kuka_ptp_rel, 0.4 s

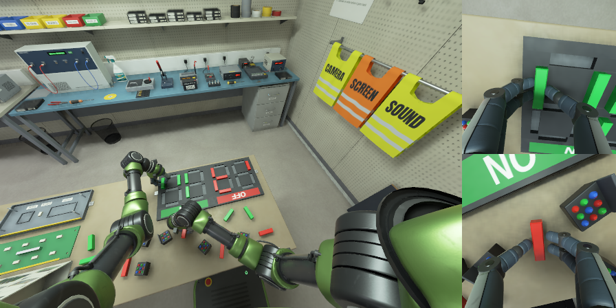R joints -51 5 97 18 -67 152, 356 172 808, 0 0 -100, -21 -98 0, 23, tips 0 -20 146, 12 19 147, -12 21 146. L joints 14 32 60 38 -98 83, 644 300 816, -1 3 -100, 7 -100 -3, 14, tips 0 17 145, 12 -14 147, -12 -14 146. Torso joints 624. Base. Camera 110 -13 1626, 63 -12 -76, -19 -98 0

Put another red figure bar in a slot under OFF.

R: PTP_REL {A1 -0.06, A2 0.10, A3 0.56, A4 -0.12, A5 -0.60, A6 0.28}
R: GRIP(0.7)
R: SET_thumb({thumb_x 0.0, thumb_y 2.6, thumb_z -0.1})
R: SET_index({index_x 0.0, index_y -3.8, index_z 0.0})
R: SET_middle({middle_x 0.0, middle_y -4.4, middle_z 0.0})
L: PTP_REL {A1 0.04, A2 -0.17, A3 1.21, A4 0.08, A5 -0.84, A6 0.61}
L: GRIP(23.9)
L: SET_thumb({thumb_x 0.0, thumb_y 8.0, thumb_z 1.3})
L: SET_index({index_x 0.0, index_y -9.3, index_z 1.1})
L: SET_middle({middle_x 0.0, middle_y -8.3, middle_z 0.9})
